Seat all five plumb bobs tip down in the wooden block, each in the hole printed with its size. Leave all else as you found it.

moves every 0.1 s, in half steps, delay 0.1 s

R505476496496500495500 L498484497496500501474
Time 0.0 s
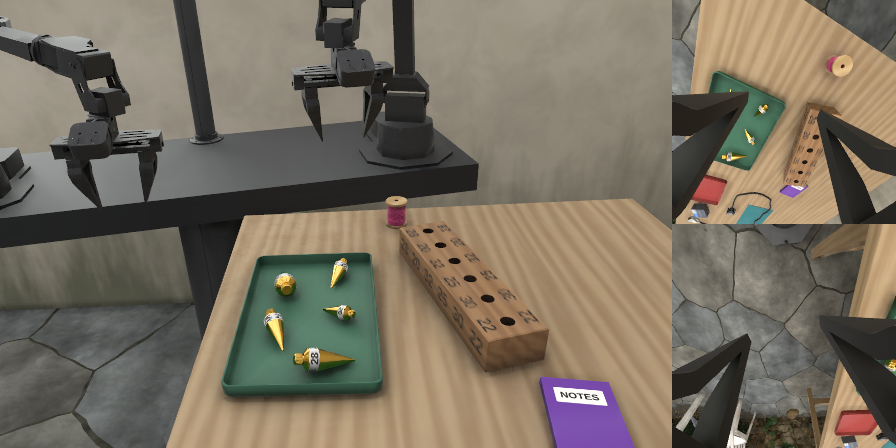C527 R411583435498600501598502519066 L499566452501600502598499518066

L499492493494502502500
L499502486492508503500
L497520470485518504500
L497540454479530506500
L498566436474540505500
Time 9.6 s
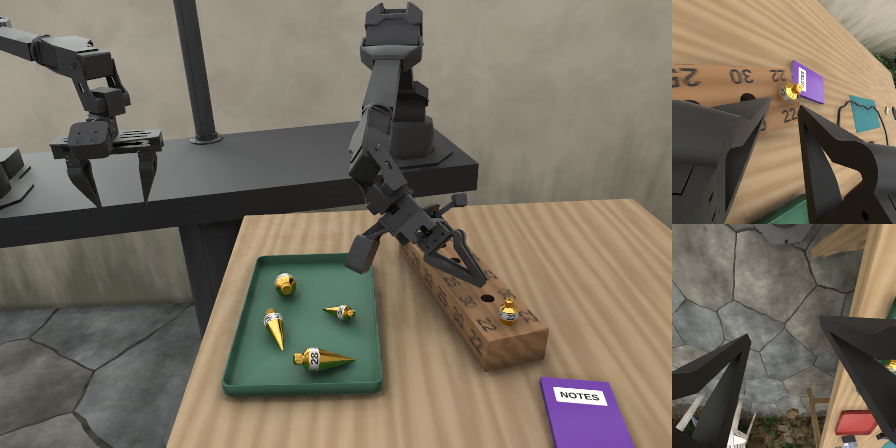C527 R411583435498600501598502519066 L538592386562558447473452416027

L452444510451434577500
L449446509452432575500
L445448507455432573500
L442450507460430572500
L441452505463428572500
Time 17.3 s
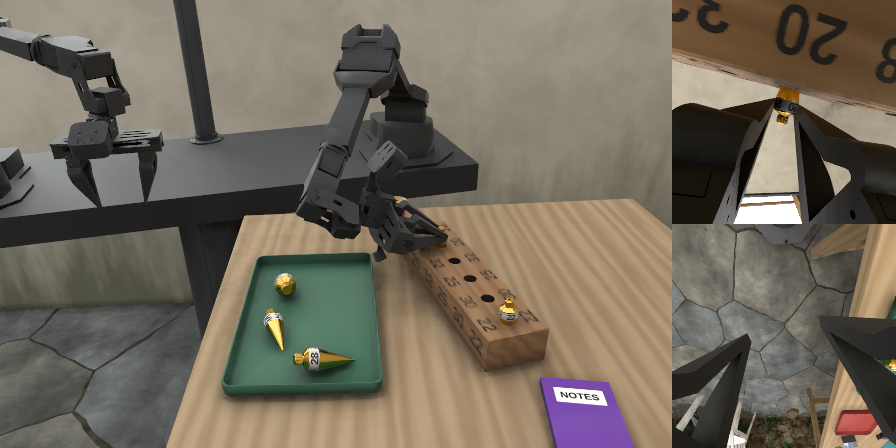C527 R411583435498600501598502519066 L536597428593533514484503599019

hold
hold
L496492495496500501519
hold
hold
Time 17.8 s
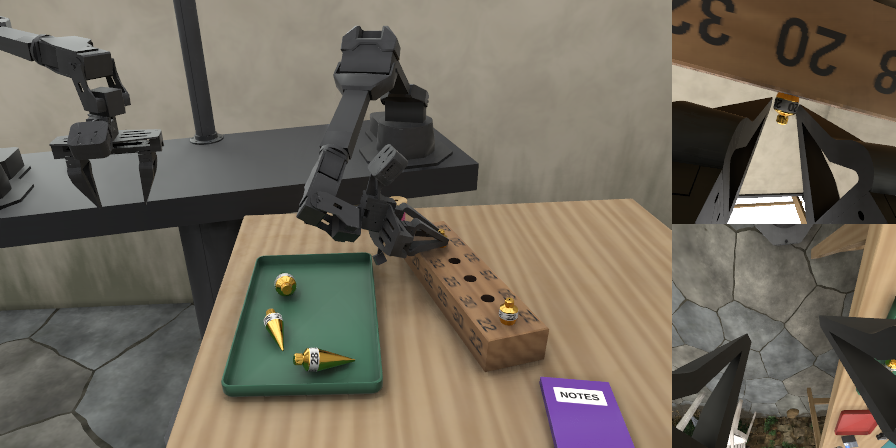C527 R411583435498600501598502519066 L536598427593533514484503599037

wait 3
L485470491494500502500
L475450487492500503500
L458432482492504506500
L444422477491510512505
L429430467498524524500
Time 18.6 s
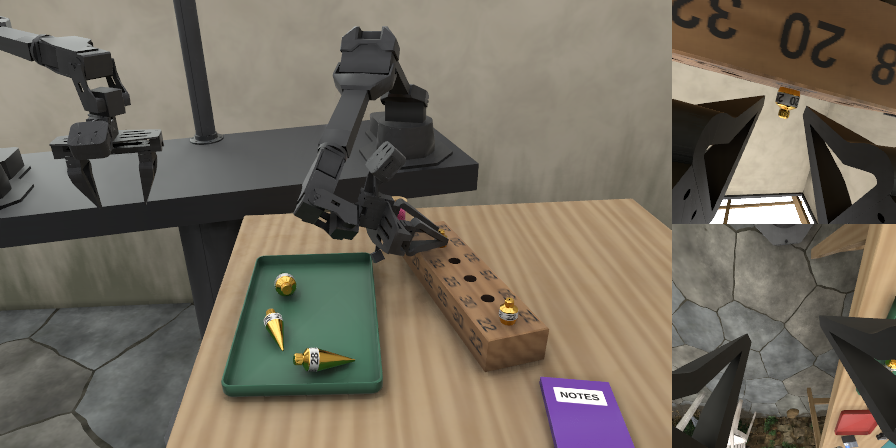C527 R411583435498600501598502519066 L534596427593534515483503599038

L417438456505538539500
L400452441511554550500
L386460429515566555500
L373464422515574555500
L365464418511580553500
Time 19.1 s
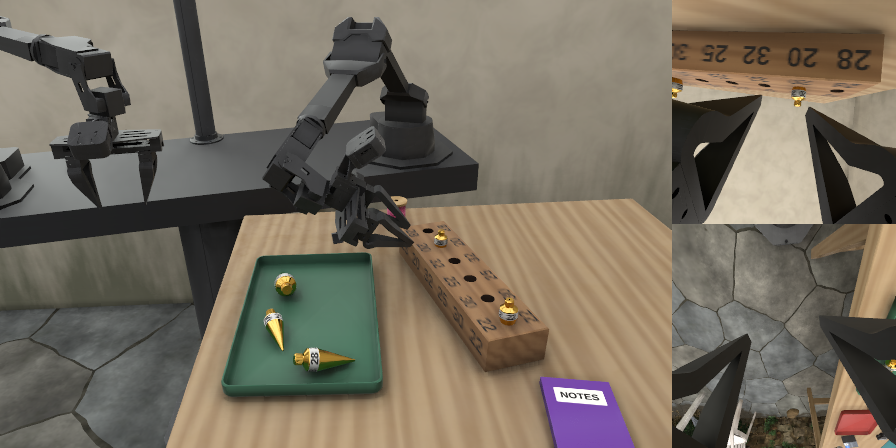C527 R411583435498600501598502519066 L520593420585553498509489599043

L360464419508582549500
L357464421504582545500
L356464422501584540500
L355468425498586537500
L360476431496584531500
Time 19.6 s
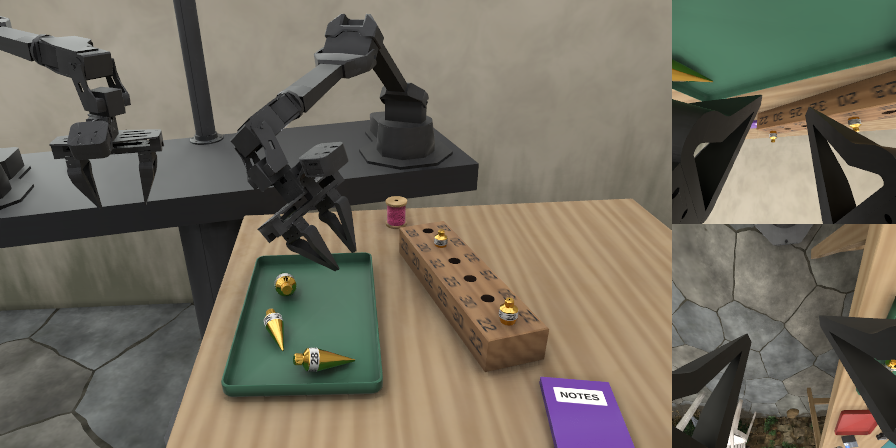C527 R411583435498600501598502519066 L495594406555577469563486577043

L372484437495578526500
L395494447493564521500
L422500455491548515500
L453500466492530509500
L478500474492514506500
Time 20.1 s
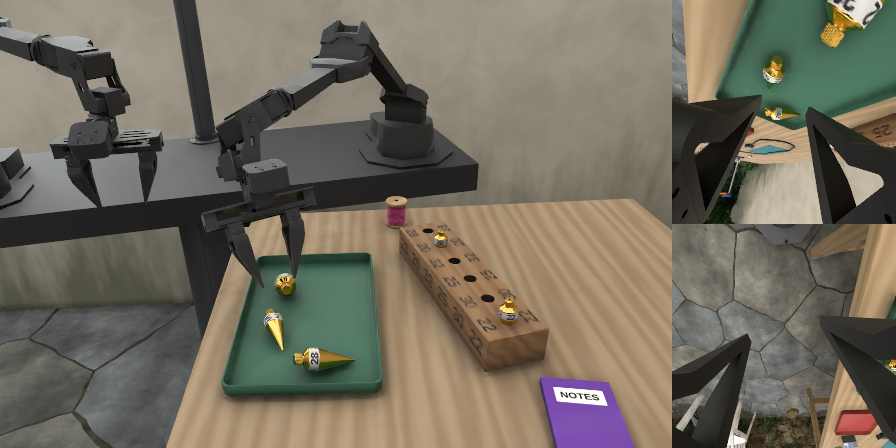C527 R411583435498600501598502519066 L473596396522584451593497537043

L492492481
hold
hold
hold
hold
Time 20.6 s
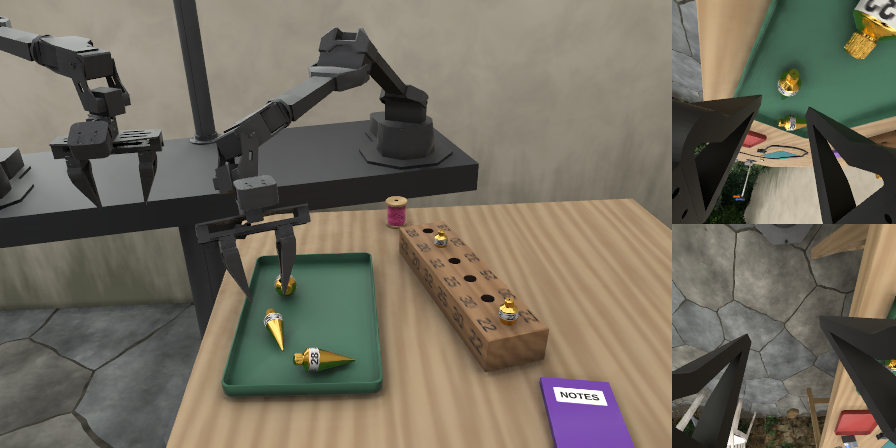C527 R411583435498600501598502519066 L470600394518584449595499531043

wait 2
L505488484
L507506479494500502500
L509520475
L509526473
L508516474492498503500
L506504475
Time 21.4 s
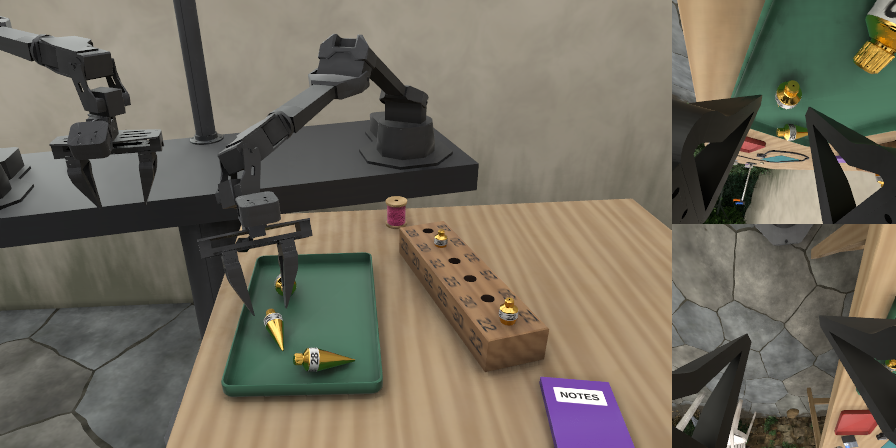C527 R411583435498600501598502519066 L471606393518584449595498530043

L504490479
hold
hold
hold
L503472485492498503460
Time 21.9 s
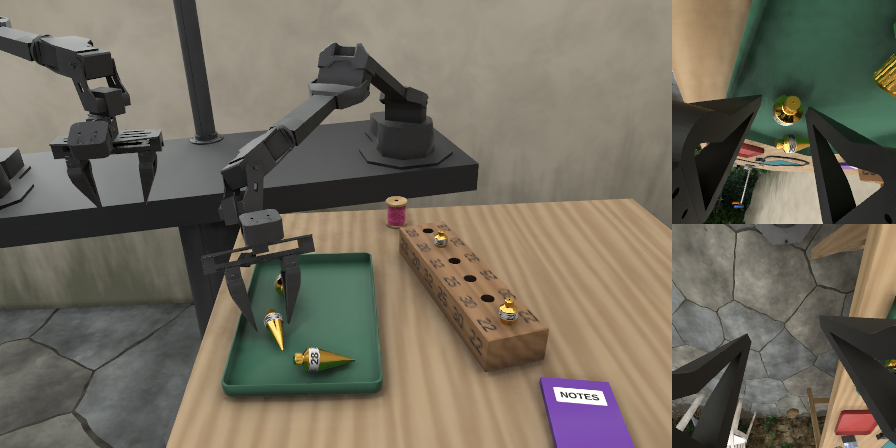C527 R411583435498600501598502519066 L471611392517584449595499530043

L503472485492498503460
L503472485492498503469
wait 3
L499438486491500505500
L498406484489500506500
L505388486490504500500
